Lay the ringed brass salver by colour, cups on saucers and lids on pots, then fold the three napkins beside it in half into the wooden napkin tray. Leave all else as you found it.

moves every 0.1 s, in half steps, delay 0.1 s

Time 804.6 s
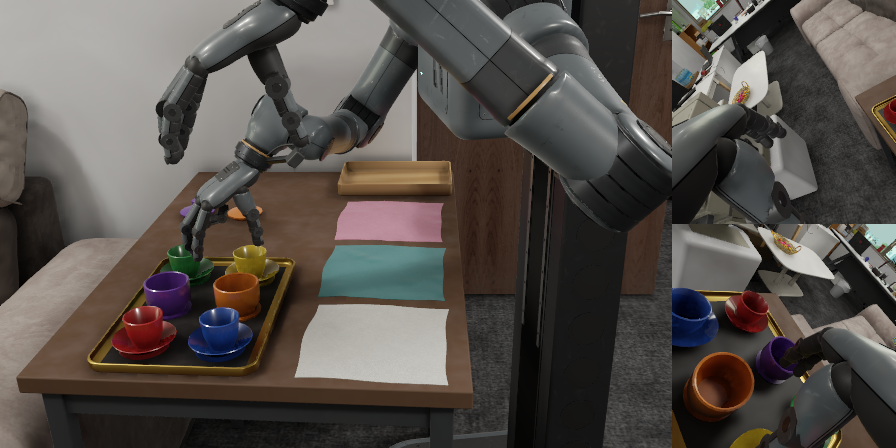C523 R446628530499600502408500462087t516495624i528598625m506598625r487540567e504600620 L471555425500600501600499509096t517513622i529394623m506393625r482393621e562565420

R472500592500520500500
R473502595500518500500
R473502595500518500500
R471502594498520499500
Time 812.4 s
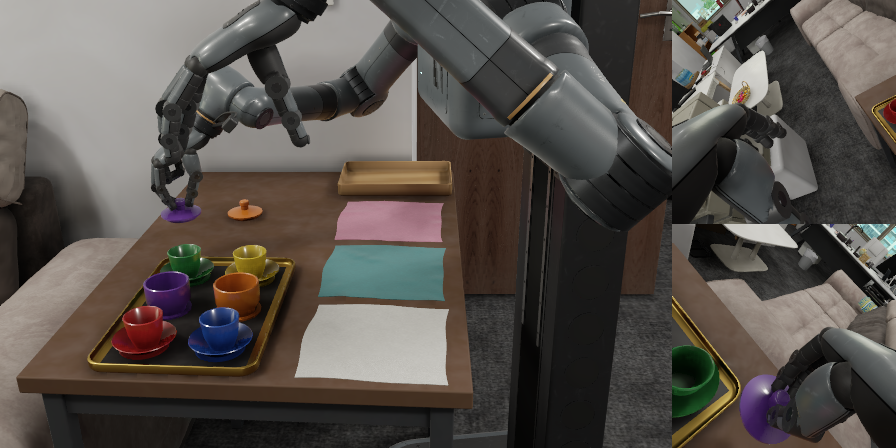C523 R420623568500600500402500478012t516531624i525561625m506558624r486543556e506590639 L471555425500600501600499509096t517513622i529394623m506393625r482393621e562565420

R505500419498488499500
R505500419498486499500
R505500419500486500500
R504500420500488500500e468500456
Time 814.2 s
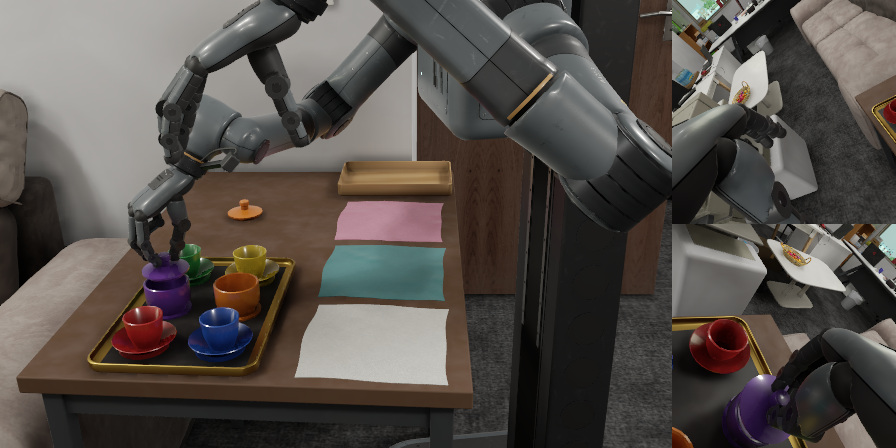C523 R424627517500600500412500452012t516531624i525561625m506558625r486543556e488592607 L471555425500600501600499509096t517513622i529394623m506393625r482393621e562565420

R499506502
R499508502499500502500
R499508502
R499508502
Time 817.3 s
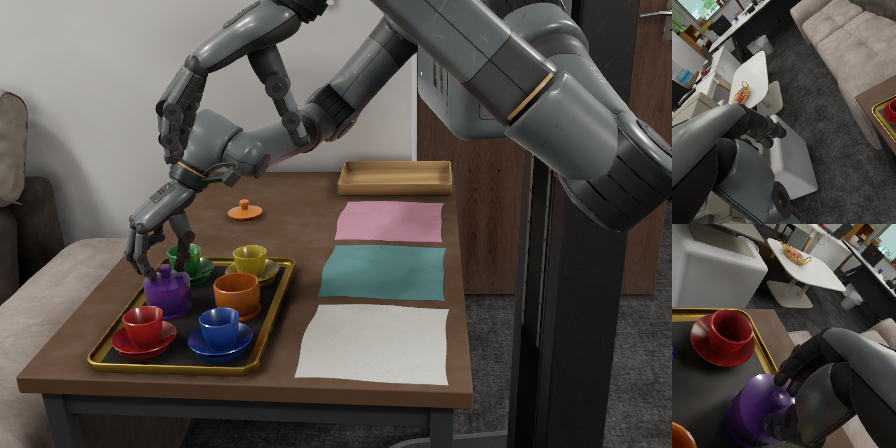C523 R423632517499600500412499452033t517521623i526572625m506570625r487541560e490594607 L471555425500600501600499509096t517513622i529394623m506393625r482393621e562565420

Ri500501500r500500504
hold
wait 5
R500498500
R500488500
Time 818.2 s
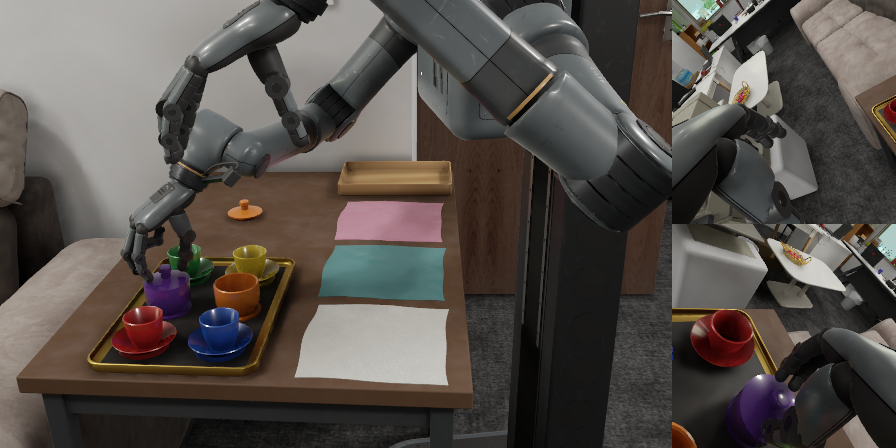C523 R423632517499600500412499452041t516518624i526576625m506576625r487540566e490594607 L471555425500600501600499509096t517513622i529394623m506393625r482393621e562565420

R500476504
R505464521500504500500
R512462543500510500500
R515476568501514498500
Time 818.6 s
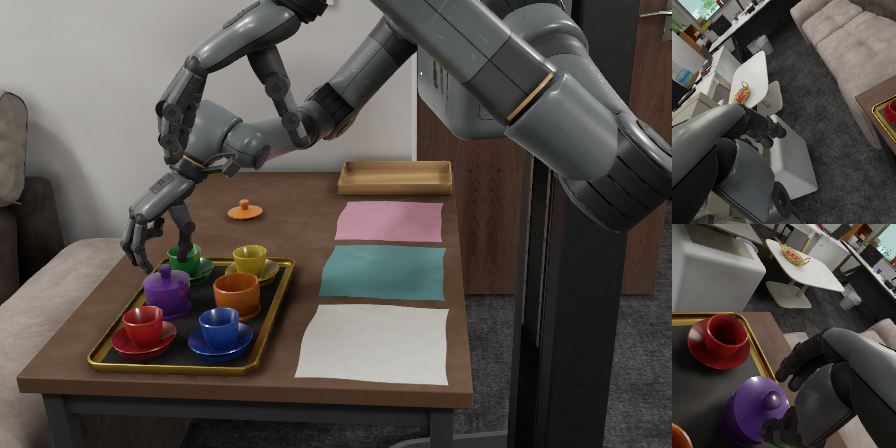C523 R424627519499600500412499453041t516518624i526576625m506576625r487540566e490593608 L470555425500600501600499509096t517513622i529394623m506393625r482393621e562565420

R519494584501518498500
R521500591500520500500
R520502593500520500500
R520504593503520499500e543502561
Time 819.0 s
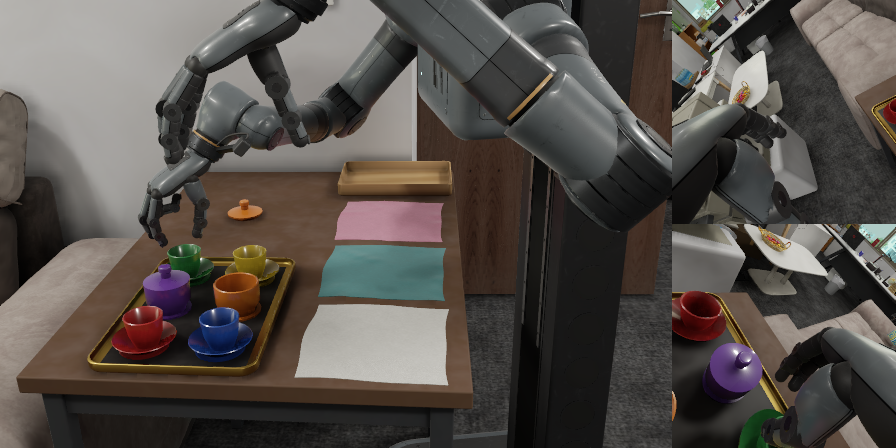C523 R428624536499600499406499465041t516518624i526576625m506576625r487540566e497596620 L471555425500600501600499509096t517513622i529394623m506393625r482393621e562565420

R521502591503522499500e544498559
R521502591501522498500e549496557
R521502591501520498500
R521502591500520500500
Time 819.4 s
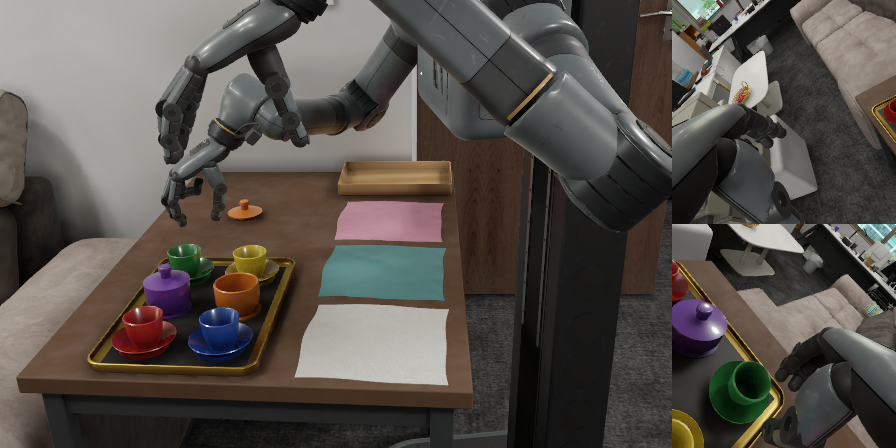C523 R432625556500600500402500480041t516518624i526576625m506576625r487540566e507596633 L470555425500600501600499509096t517513622i529394623m506393625r482393621e562565420

R521504591502520501500
R519506591503518499500
R517508592501514498500
R513512590500512500500e554472548
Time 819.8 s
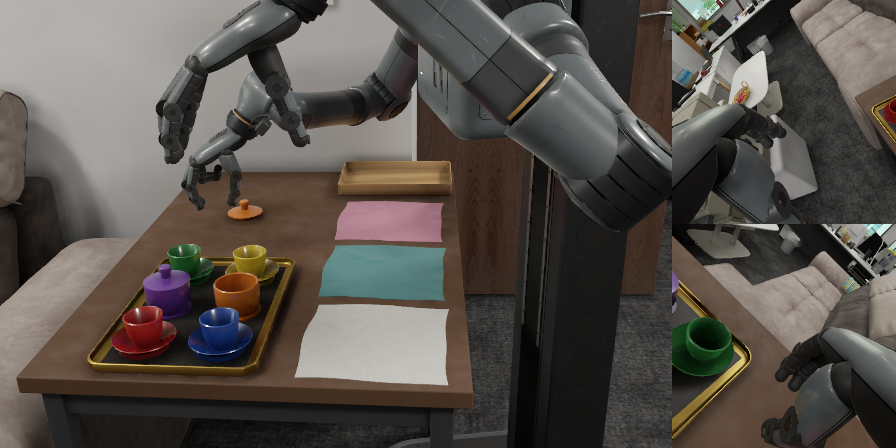C523 R437625576500600500400500495041t516518624i526576625m506576625r487540566e520593645 L471555425500600501600499509096t517513622i529394623m506393625r482393621e562565420

R513516590502510501500
R511516590502508501500
R511514590500508500500
R512516592500510500500
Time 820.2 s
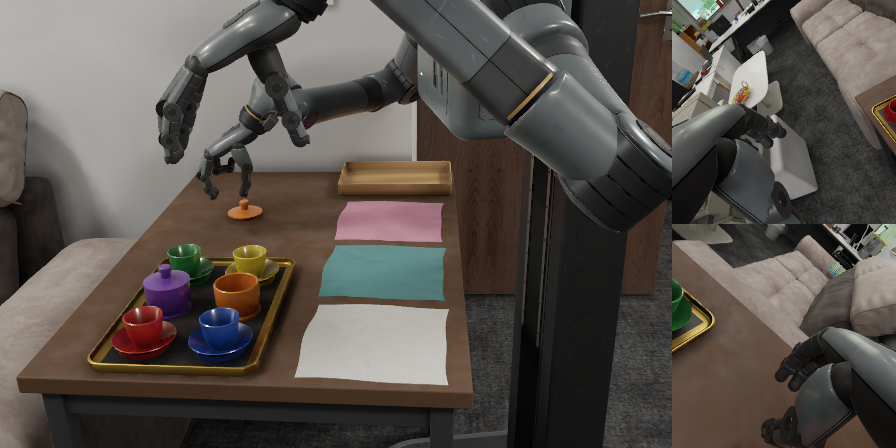C523 R439628596500600500400500503041t516518624i526576625m506576625r487540566e533587654 L471555425500600501600499509096t517513622i529394623m506393625r482393621e562565420

R511516590500508500500
R510516576500508500500
R509518561e529476513
R506524536503504499500
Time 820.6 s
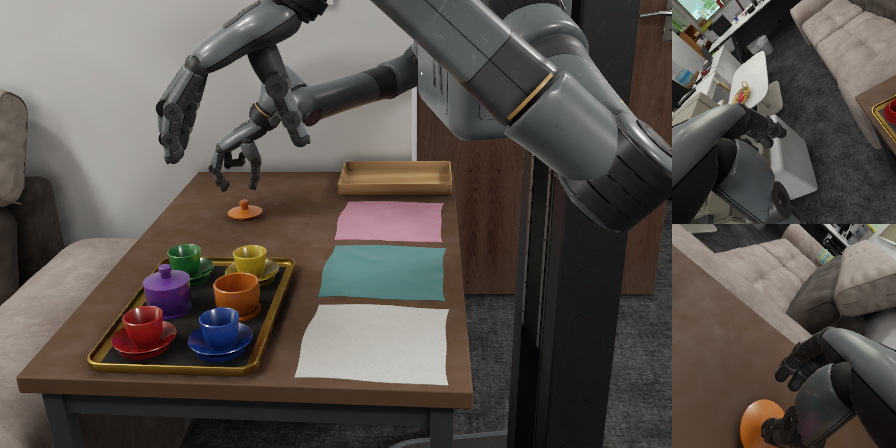C523 R442632615500600499400500509041t516518624i526576625m506576625r487540566e544581660 L471554425500600501600500509096t517513622i529394623m506393625r482393621e562565420

R501528513
R499518502
hold
R500502500
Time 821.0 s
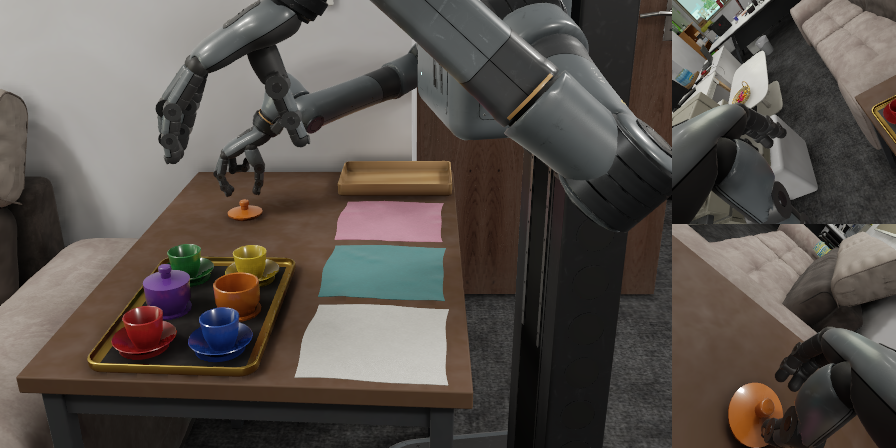C523 R442637620501600500401501511041t516518624i526576625m506576625r487540566e546580660 L470555425500600501600499509096t517513622i529394623m506393625r482393621e562565420

hold
hold
R500504500
R500510500
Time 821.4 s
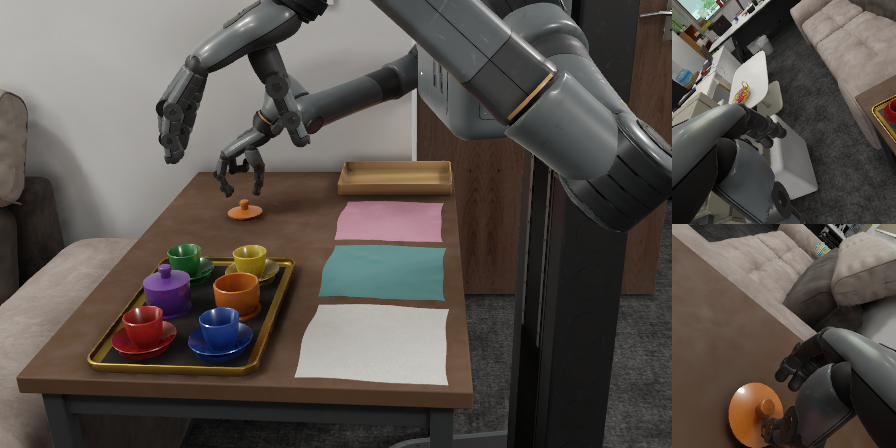C523 R442637620501600500401500511041t516518624i526576625m506576625r487540566e546580660 L471555425500600501600499509096t517513622i529394623m506393625r482393621e562565420

R503518499499500502500
R503524499
R500522500
R500518500
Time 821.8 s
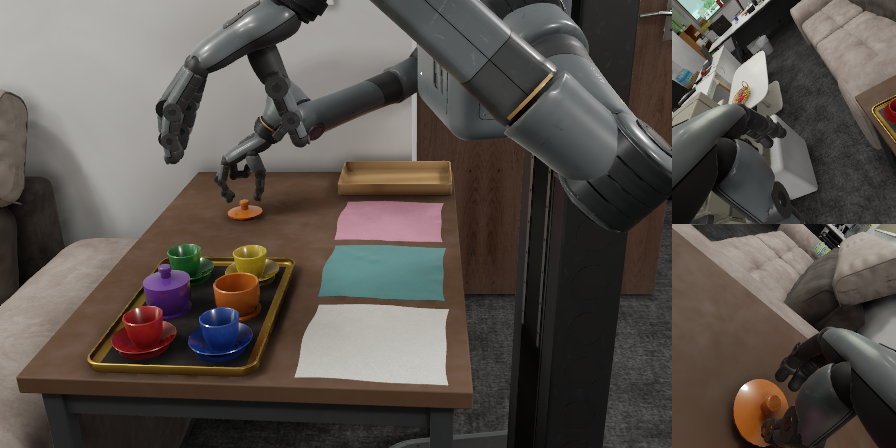C523 R442641620500600500401500511041t516518624i526576625m506576625r487540566e547582659 L471555425500600501600499509096t517513622i529394623m506393625r482393621e562565420

R501516498
R500512500
hold
hold
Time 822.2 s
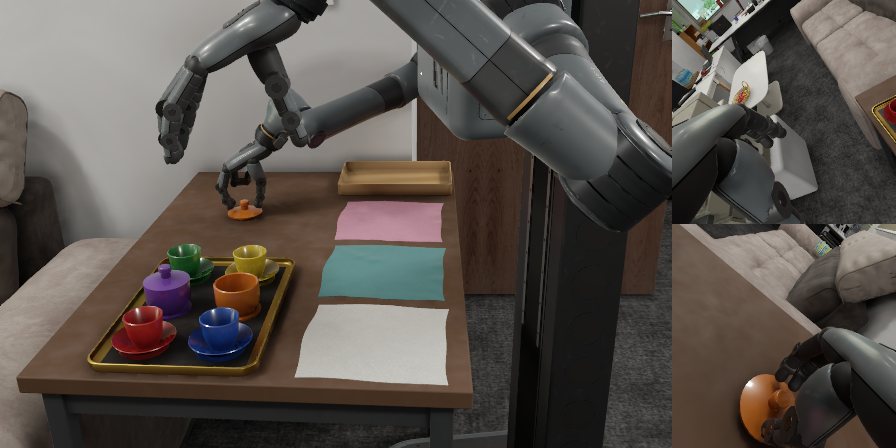C523 R442644620500600500401500511041t516518624i526576625m506576625r487540566e547583658 L471555425500600501600499509096t517513622i529394623m506393625r482393621e562565420

R500500500
hold
Rt500503500i500496500m500497500
Rt500505500i499494500m500495500
Rt500505500m500495500
Rt500505500i499494500m500495500
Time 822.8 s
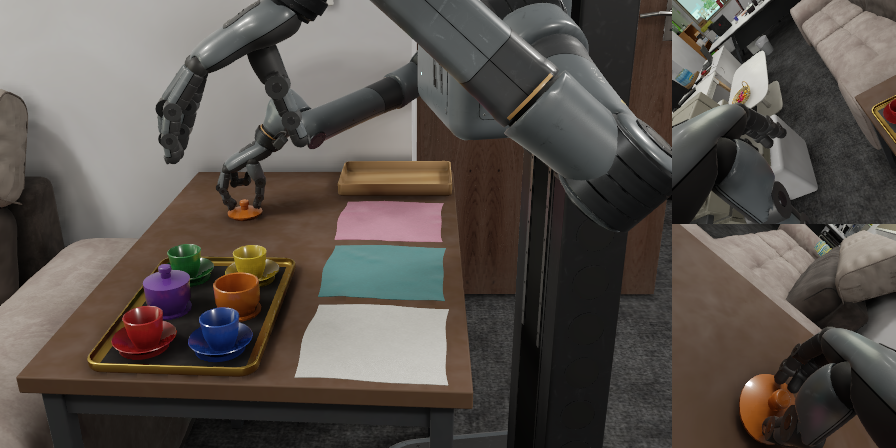C523 R442644620500600500401500511035t517521624i526571625m506572625r487540566e547583658 L471555425500600501600499509096t517513622i529394623m506393625r482393621e562565420

Rt500504500i499494500m500495500
Rt500504500i499494500m500495500
Rt500504500i499494500m500495500
Rt500504500i499493500m500495500
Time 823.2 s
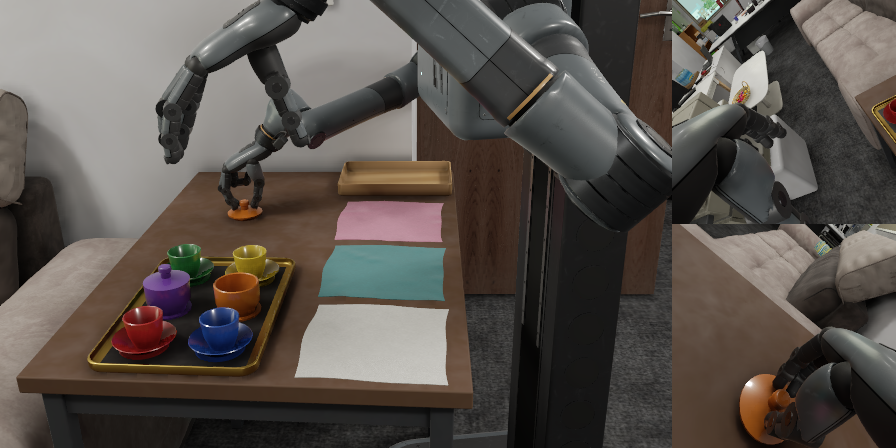C523 R442644620500600500401500511023t517526624i525565625m506567625r487540566e547583658 L471555425500600501600499509096t517513622i529394623m506393625r482393621e562565420

Rt500504500i499493500m500495500
Rt500504500i499493499m500495500
Rt501500500i500498499m500495500
Rt501500500m500495500
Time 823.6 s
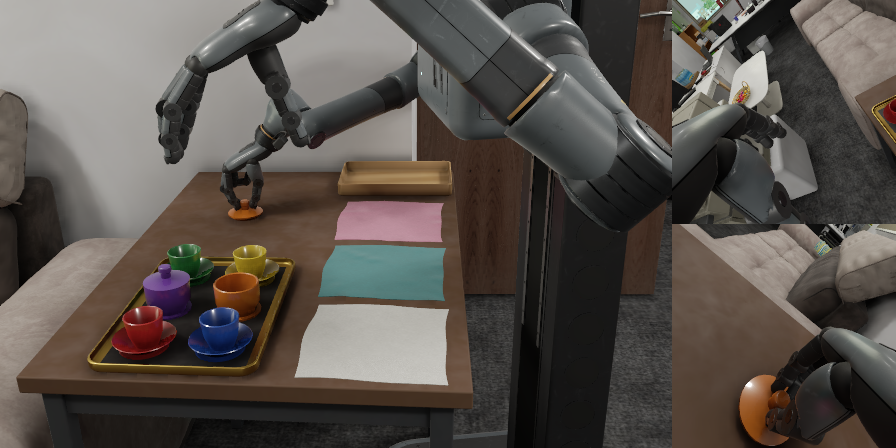C523 R442644620500600500401500511015t516528624i525559625m506560625r487540566e547583658 L471555425500600501600499509096t517513622i529394623m506393625r482393621e562565420

Rm500495500
Rm500495500
Rm500495500
Rt500506499i500498499m500499499
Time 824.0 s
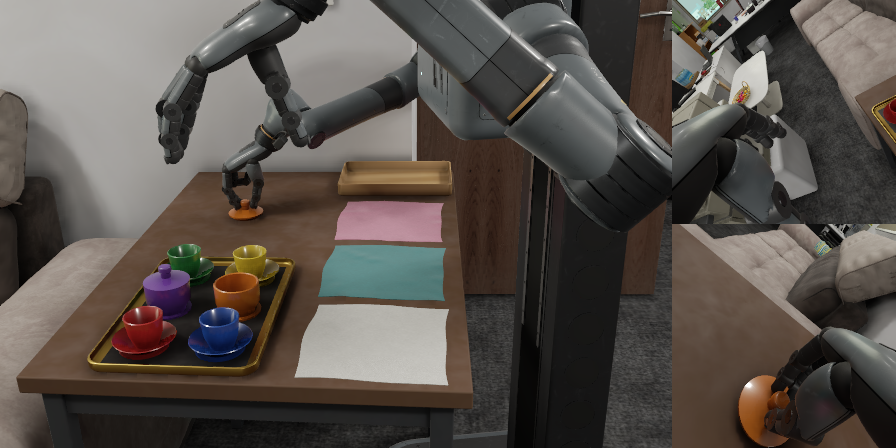C523 R442644620500600500401500511015t517527624i525559625m506555625r487540566e547583658 L471555425500600501600499509096t517513622i529394623m506393625r482393621e562565420

Rt500510498i500496499m500499498r500500499
Rt501511497m500499498r500500497
Ri500495499
Rt501509498m500496498r500500497
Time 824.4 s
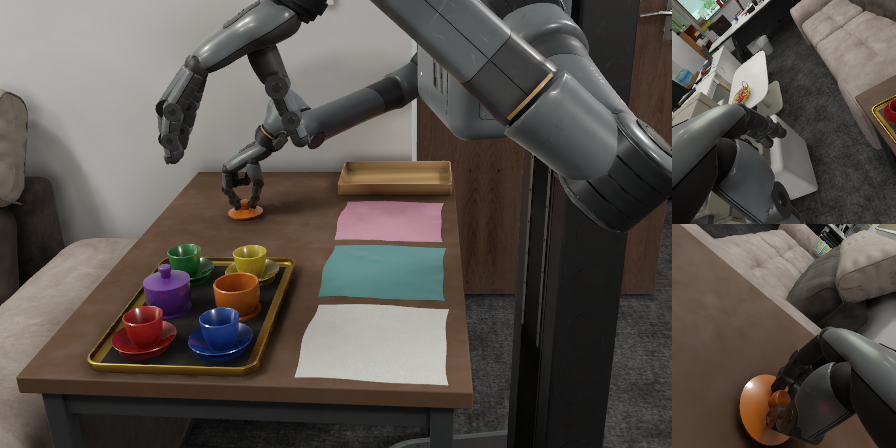C523 R442644620500600500401500511012t517529624i525560625m506556624r487540565e547583658 L471555425500600501600499509096t517513622i529394623m506393625r482393621e562565420

Ri499494498m500496499r500500497
hold
Rr500500497
Rr500500497
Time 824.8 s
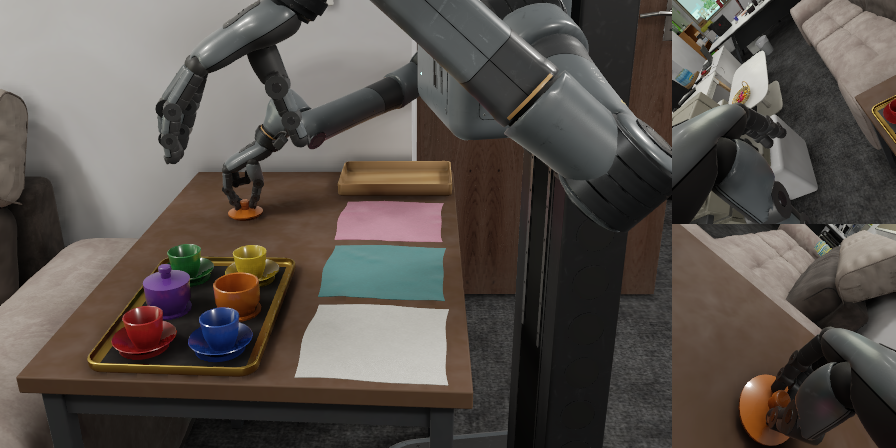C523 R442644620500600500401500511012t516529624i525559625m506555624r487540561e547583658 L471555425500600501600499509096t517513622i529394623m506393625r482393621e562565420

R500494500
R500488500r500501498
R500482500
R501474498
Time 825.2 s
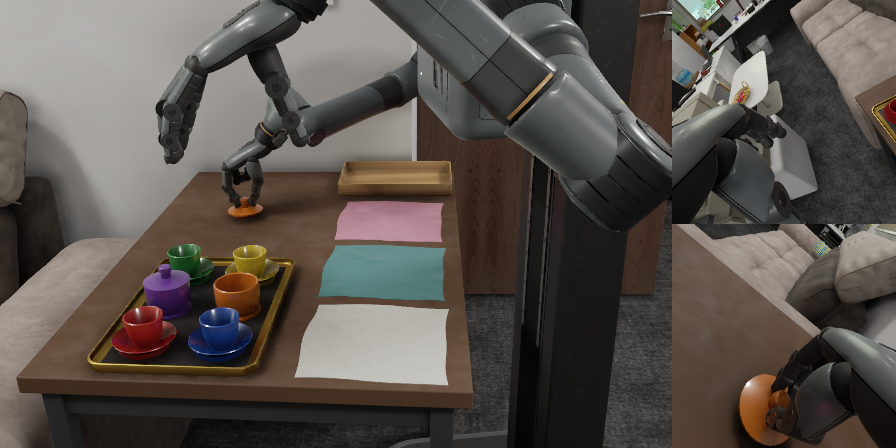C523 R442643620500600500401500511012t516529624i525559625m506555624r487541558e547583658 L471555425500600501600499509096t517513622i529394623m506393625r482393621e562565420

R503458486500498500500t502509498r500501499
R504448472500496500500t502510497i499494498
R504458450500494500500t502512497i499493498m500496498r500501499e481496504
R505474431500492500500r500501499e474508496
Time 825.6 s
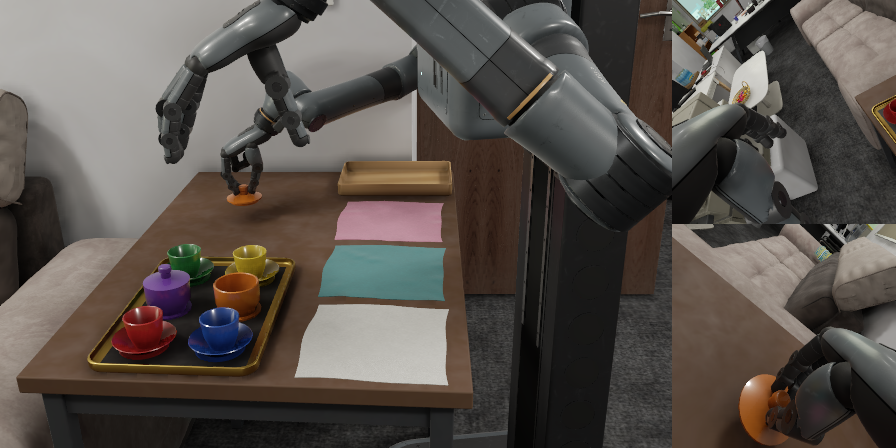C523 R443634616499600500400499509011t517529624i525559625m506555624r487542557e546581659 L471554425500600501600500509096t517513622i529394623m506393625r482393621e562565420

R506480423500490500500
R508480422498490499500
R508480422498490499500
R507480419500488500500
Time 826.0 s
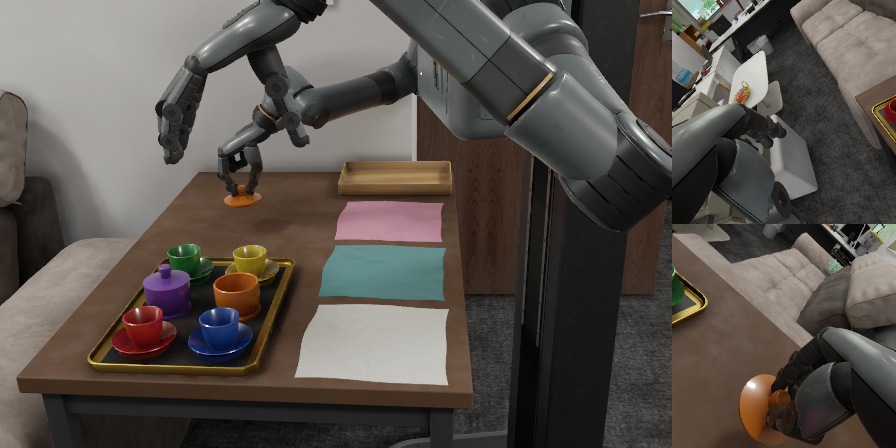C523 R445629599500600500400500502011t517529624i525559625m506555624r486543556e540584657 L470555425500600501600499509096t517513622i529394623m506393625r482393621e562565420

R506482421500488500500
R507482424498490499500
R508484422498490499500
R506486421500490500500
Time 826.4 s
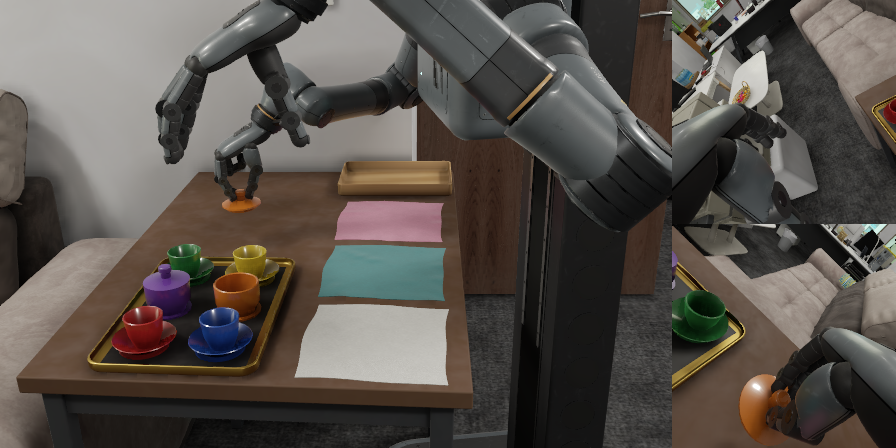C523 R446625582500600500400500494011t517529624i525559625m506555624r486543556e531590652 L470555425500600501600499509096t517513622i529394623m506393625r482393621e562565420

R506488421500488500500
R506494421498486499500
R504498420498486499500e454516459
R505498419500486500500
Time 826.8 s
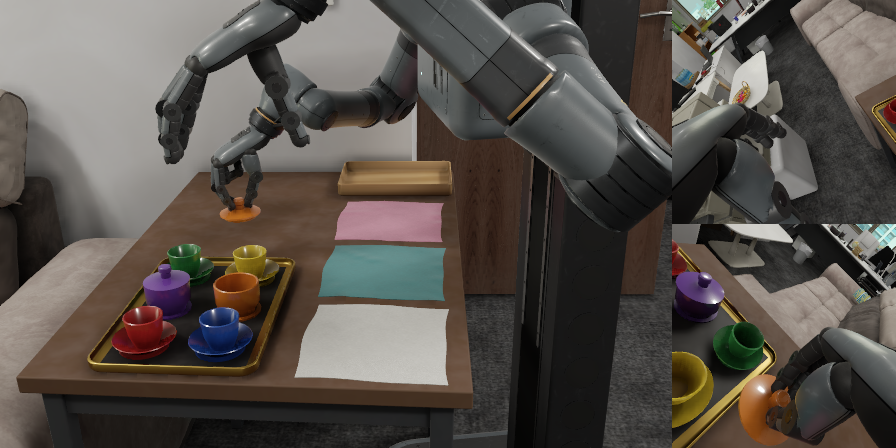C523 R448623564500600499401500484011t517529624i525559625m506555624r486543556e522596643 L471555425500600501600499509096t517513622i529394623m506393625r482393621e562565420

R507498419500486500500
R507498419500486500500
R506500421500486500500
R505500419498484499500
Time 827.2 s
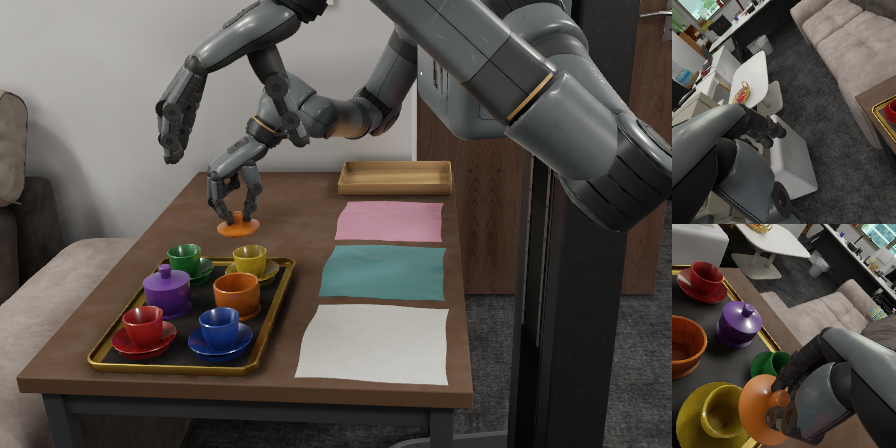C523 R449623546500600500403500474011t517529624i525559625m506555624r486543556e512599632 L471555425500600501600499509096t517513622i529394623m506393625r482393621e562565420

R505498419498484499500
R506498421500486500500
R506498421500486500500e464498448
R506498421498486499500
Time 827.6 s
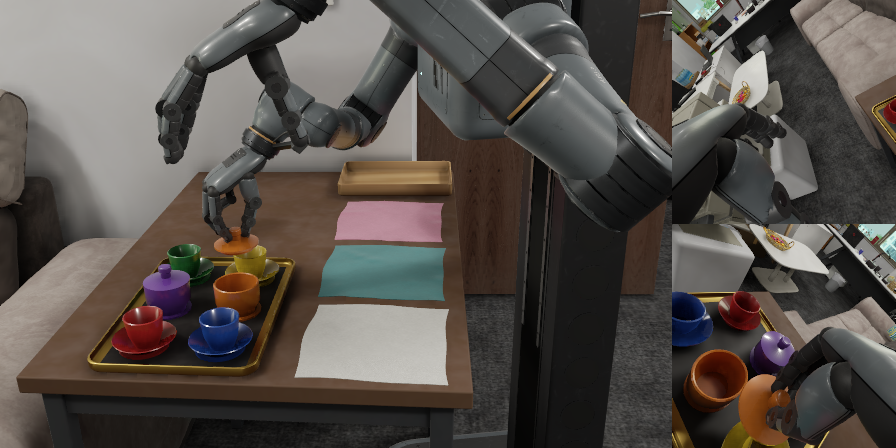C523 R451623526500600500408500462011t517529624i525559625m506555624r486543556e503601617 L471555425500600501600499509096t517513622i529394623m506393625r482393621e562565420

R505500431497488501500
R503504446499490502500
R503514469500494500500
R502520488
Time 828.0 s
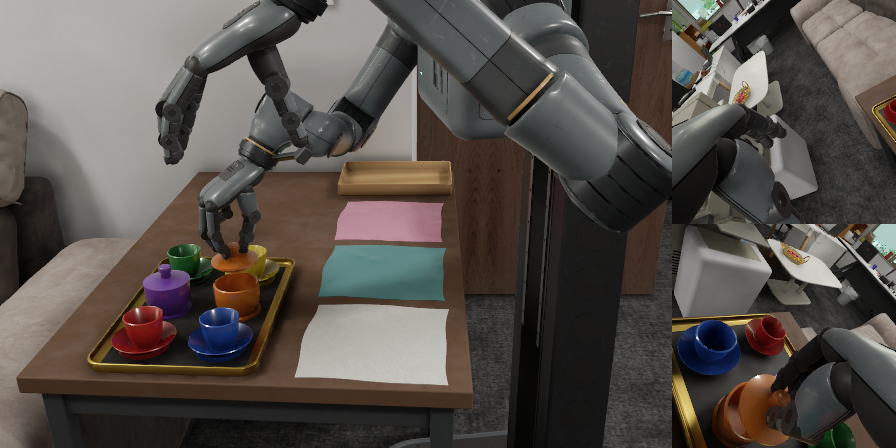C523 R451624514500600500411500455011t517529624i525559625m506555624r486543556e499600610 L471555425500600501600499509096t517513622i529394623m506393625r482393621e562565420

R501516498
hold
R499500502
hold
hold
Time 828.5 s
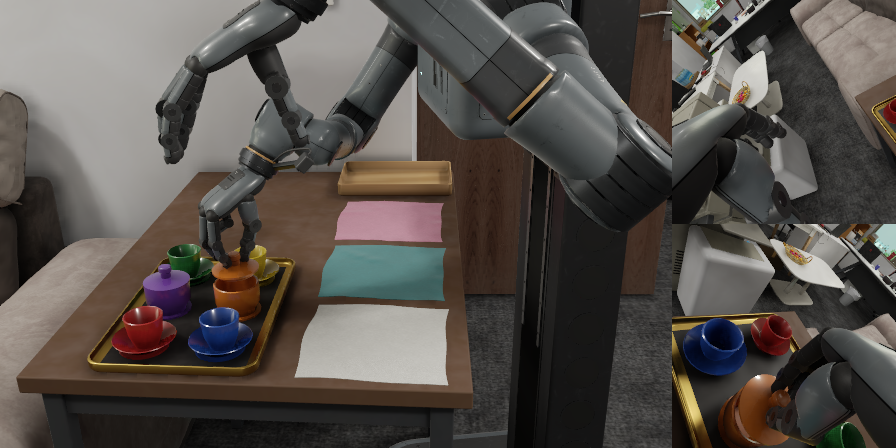C523 R451627514500600500411500455011t517529624i525559625m506555624r486543556e500601609 L471555425500600501600499509096t517513622i529394623m506393625r482393621e562565420

hold
R500500500
R500504500i499492497m500497499
R500508500
R499510502
R499508502
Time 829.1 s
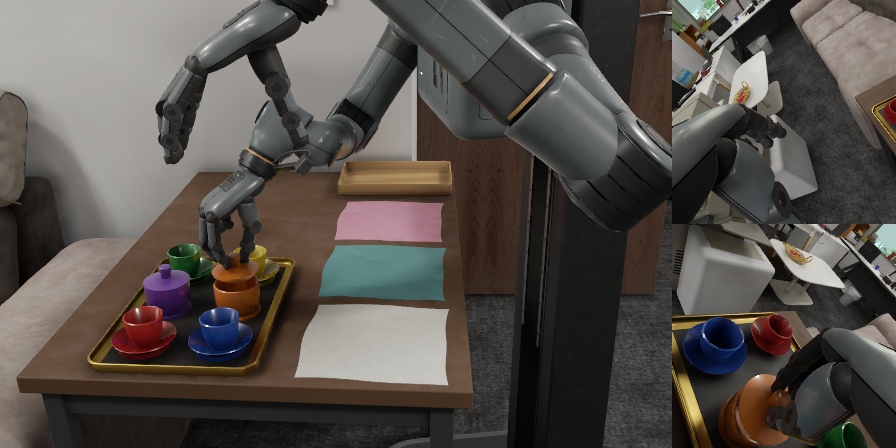C523 R451627514500600500411500455011t517529624i525559625m506555624r486543556e500601609 L471555425500600501600499509096t517513622i529394623m506393625r482393621e562565420

R500508500
R500508500
R500508500
R500508500
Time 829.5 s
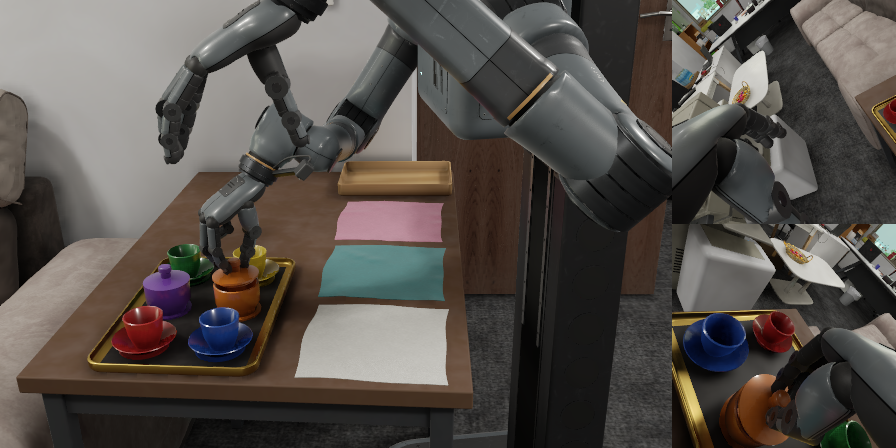C523 R451629514500600500411500455011t517529624i525559625m506555624r486543556e500601609 L471555425500600501600499509096t517513622i529394623m506393625r482393621e562565420

R500508500
R500508500
R500508500
R500508500
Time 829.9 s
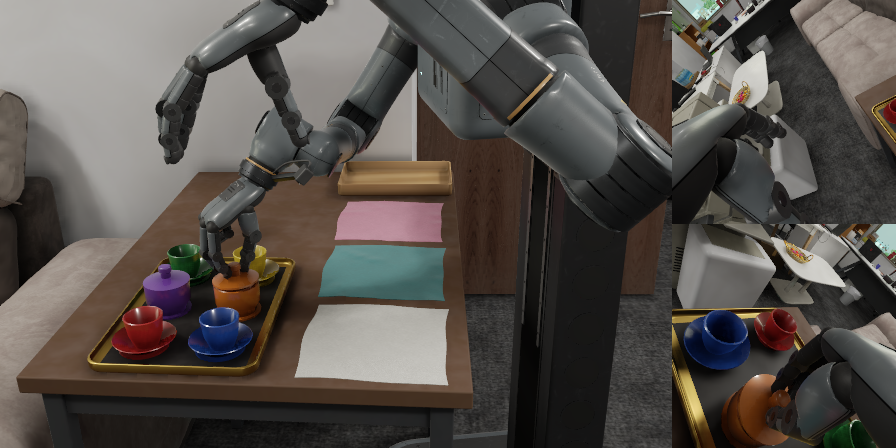C523 R451631514500600500411500455011t517529624i525559625m506555624r486543556e501601609 L471555425500600501600499509096t517513622i529394623m506393625r482393621e562565420

R500508500
R502506501
R500500500
hold
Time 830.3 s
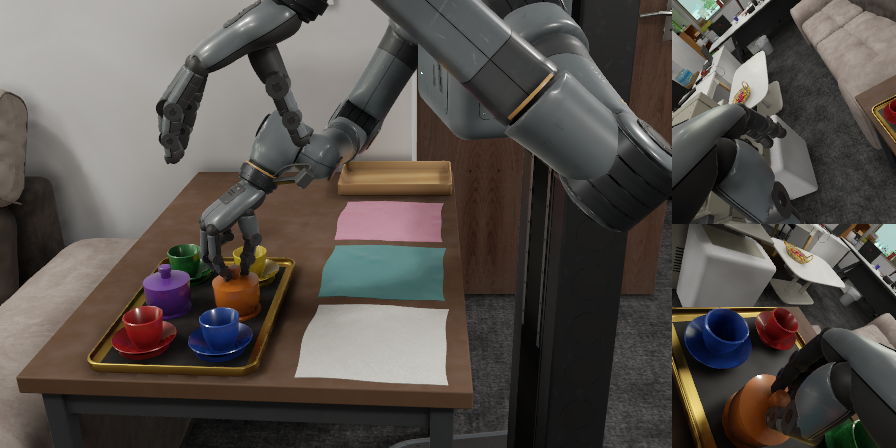C523 R451632514500600500411499455011t517529624i525559625m506554624r486543556e501602610 L471554425500600501600500509096t517513622i529394623m506393625r482393621e562565420

R499500502
hold
hold
R500500500
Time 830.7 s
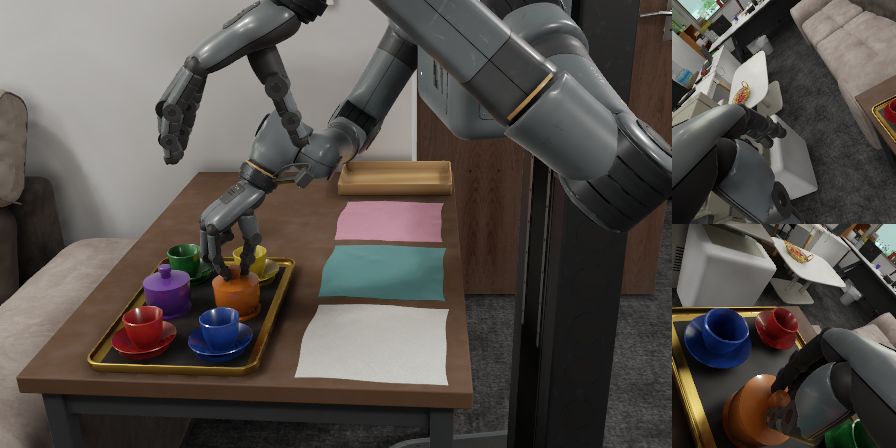C523 R451632514500600500411500455011t517529624i525559625m506554624r486543556e501602610 L471555425500600501600499509096t517513622i529394623m506393625r482393621e562565420

Rt501507498i500495498m500498499
Rt500502500i500499500m500499500
Rt500499500i500501500m500501500
Rt500499500i500502500m500502500
Rt500498500i500502500m500503500
Rt500498500i500502500m500503500
Rt500494500i501507500m500511500r500499502
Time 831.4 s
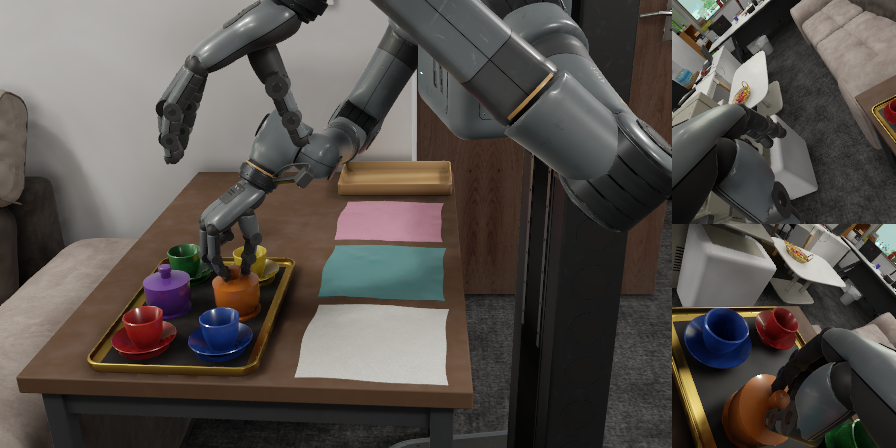C523 R451632514500600500411500455015t517527624i525561625m506556624r486543556e501602609 L471555425500600501600499509096t517513622i529394623m506393625r482393621e562565420

Rt500490500i501512500m500518500r500498506
Rt500486500i502517500m500520501r500498508
Rm500515501r500498506
Rt500495500r500500505
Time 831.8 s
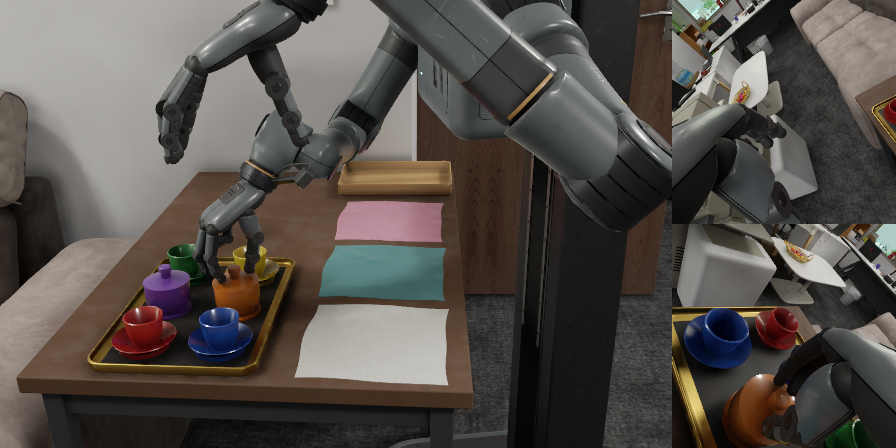C523 R451632514500600500411500455038t517518624i526572625m506572624r487541562e501602609 L471555425500600501600499509096t517513622i529394623m506393625r482393621e562565420

Rm500503500
Rt500501500
Rr500500501
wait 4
R502498501
R502490501
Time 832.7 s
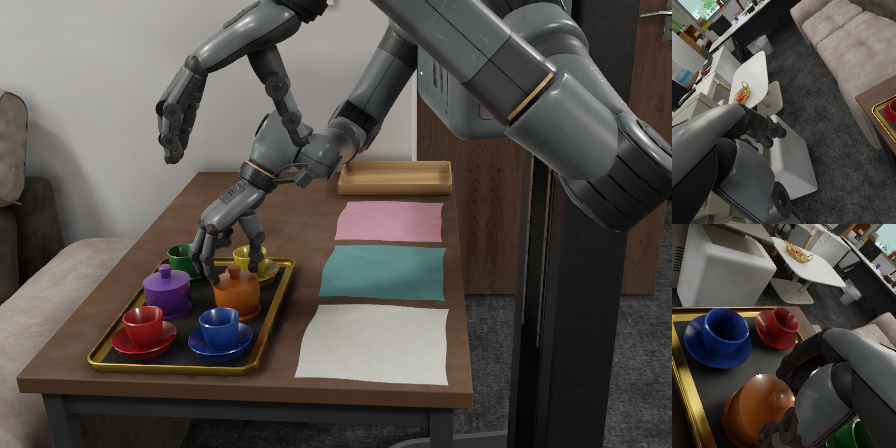C523 R451632514500600500411500455050t517513624i527580625m506580625r487540567e501602609 L471555425500600501600499509096t517513622i529394623m506393625r482393621e562565420

R500476500
R500452500
R500442500
R500452500
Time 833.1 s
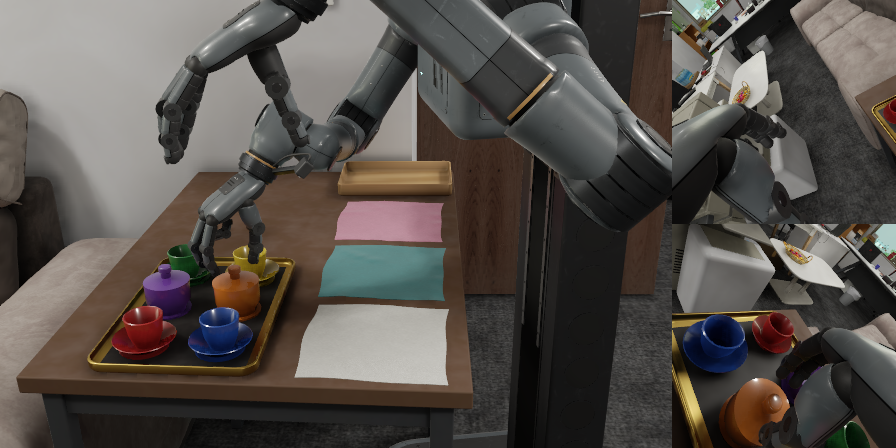C523 R451627514500600500411500455050t517513624i527580625m506580625r487540567e500601609 L471555425500600501600499509096t517513622i529394623m506393625r482393621e562565420

R500470500
R500486500
hold
hold
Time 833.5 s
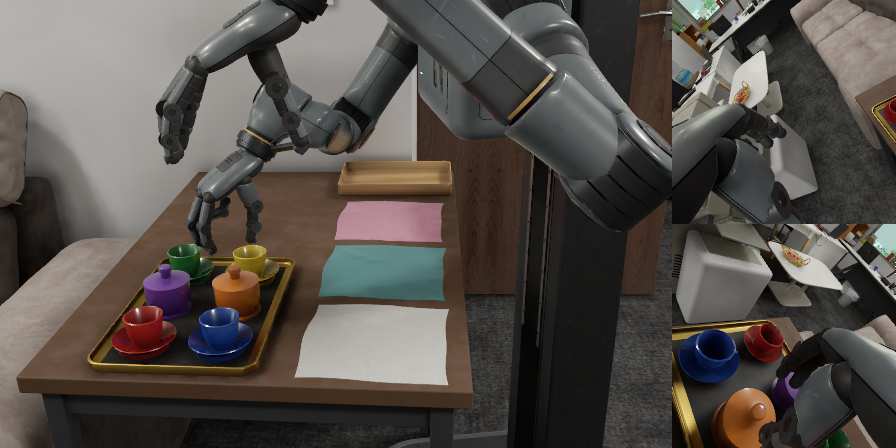C523 R451619514500600500411500455050t517513624i527580625m506580625r487540567e498600607 L471555425500600501600499509096t517513622i529394623m506393625r482393621e562565420

B498500501
B491500506
R502498501 B479500514
B466499524
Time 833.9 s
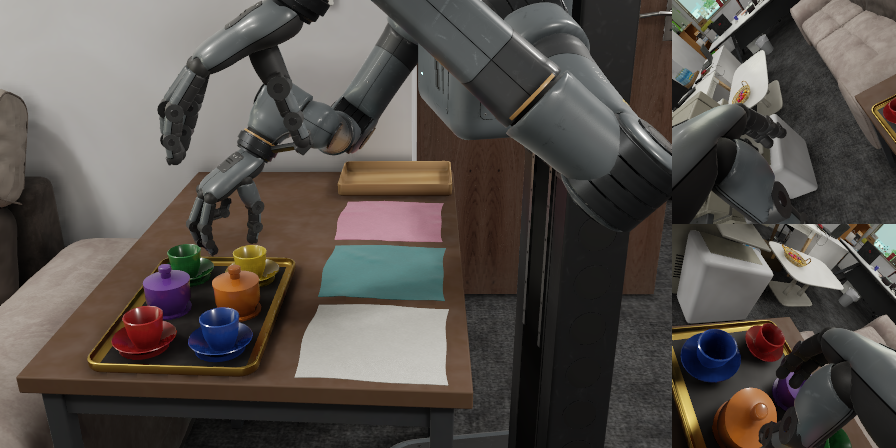C523 R452620513500600500411500455050t517513624i527580625m506580625r487540567e499600607 L472555425501600501600499510096t517513622i529394623m506393625r482393621e564565420

R511494500 L513496499 B454499532
B446498537
B441498540
R500500500 L501498503 B438498541
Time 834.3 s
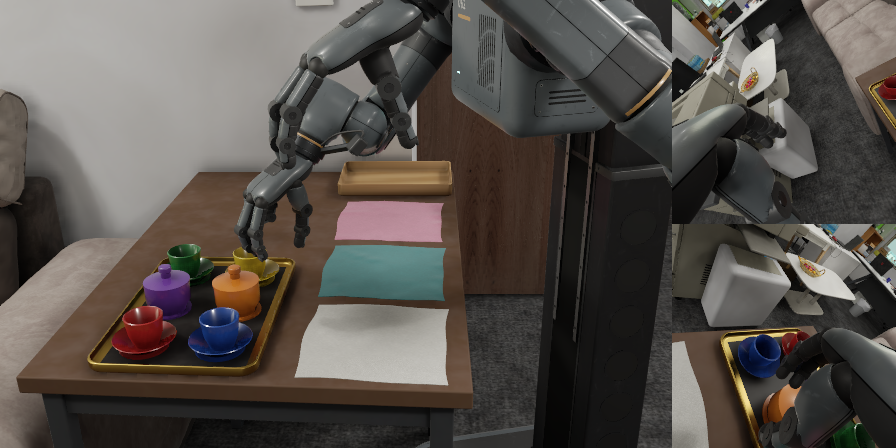C523 R475619506500600500415500447050t517513624i527580625m506580625r487540567e513600604 L502555419501600501598499519096t517513622i529394623m506393625r482393621e594565423

B439498540
B442498538
B450498534
B460499526
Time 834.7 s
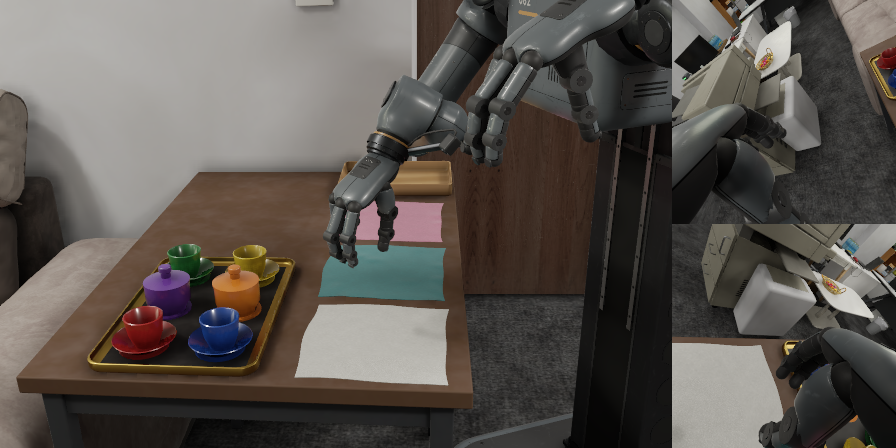C523 R507619499500600500423500437050t517513624i527580625m506580625r487540567e532600601 L546554417500600501595500531096t517513622i529394623m506393625r482393621e635565432

B470499518
R491504501 L487502499 B483500510
hold
L492502499
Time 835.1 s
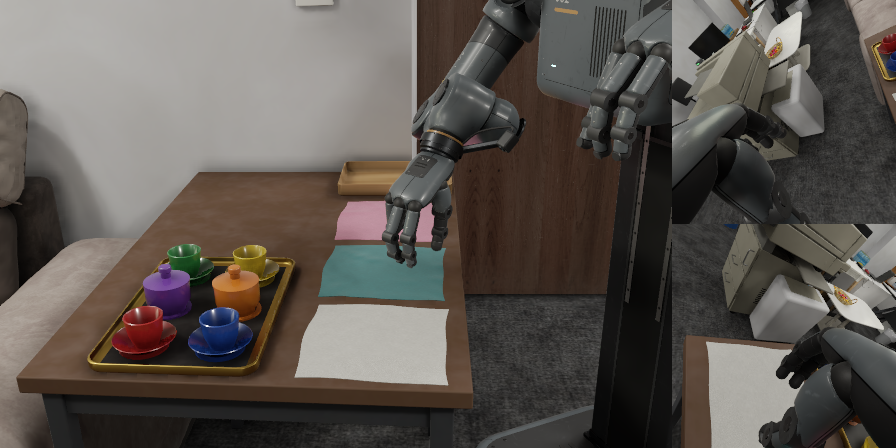C523 R524619498499600500427499432050t517513624i527580625m506580625r487540567e542600600 L567554418500600501593500537096t517513622i529394623m506393625r482393621e656565439

hold
hold
hold
B500500500
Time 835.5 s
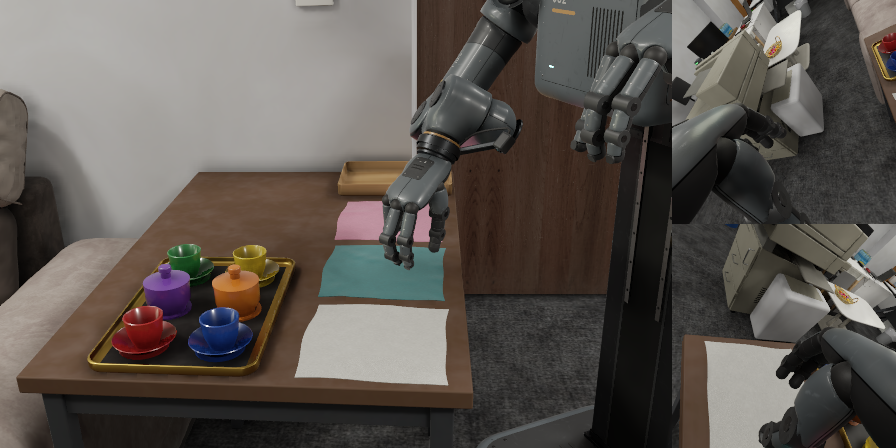C523 R522620498500600500427500432050t517513624i527580625m506580625r487540567e542600600 L566555418500600501593499537096t517513622i529394623m506393625r482393621e655565438

Lr500501500
Lr502518501
Lr504547491
Lr505563462
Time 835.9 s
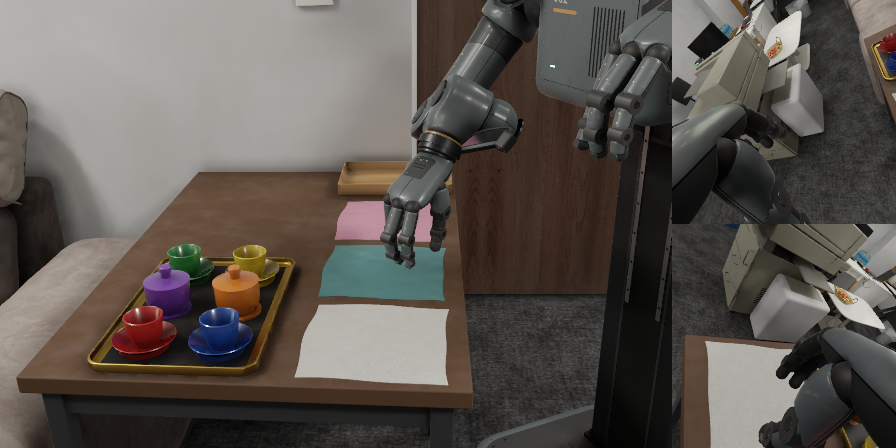C523 R523619498500600500427500432050t517513624i527580625m506580625r487540567e542600600 L566555418500600501593499537096t517513622i529394623m506393625r482397622e655565438

Lr503547446
hold
hold
hold
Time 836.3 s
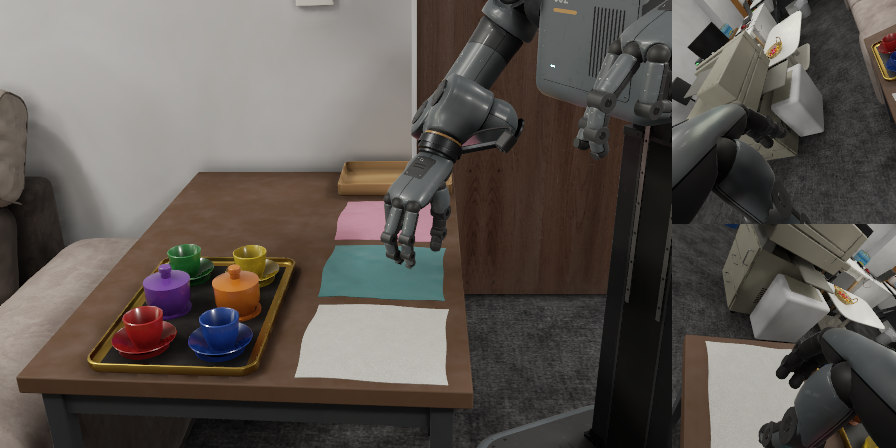C523 R523619498500600500427500432050t517513624i527580625m506580625r487540567e542600600 L566554418500600501593500537096t517513622i529394623m506393625r487460573e655565438

R497502503500504500500 L490512509500502500500t500498501i500502501m500502500r500500498
R495504509498510499500 L476528519502506501500t500493502i499507501m500508500
R491506512496514499500 L462544528502508501500t500489502i499511501m500512500
R489508513498518499500 L453556534502510501500t500486501i499512500m500512500
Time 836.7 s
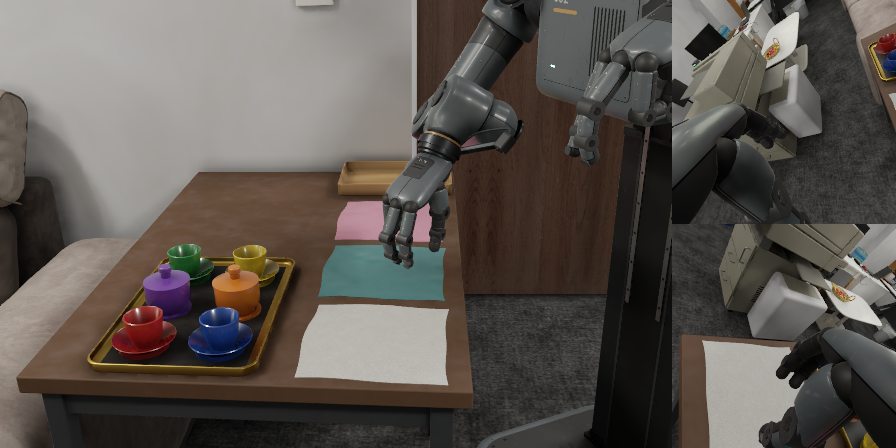C523 R522620498500600499424500435050t517513624i527580625m506580625r487540567e543600601 L564557420500600501594499535096t517511622i529397624m506396625r487460567e655565439

R487508512498520499500 L450560537504512501500t500490500i499511500m500512500
R488508515496522499500 L449560538504512501500i499512500m500512500
R487510517496522500500 L449560538504512501500i499512500m500512500
R485510516496522500500 L449560538503510503500t500498498i500505500m500505500
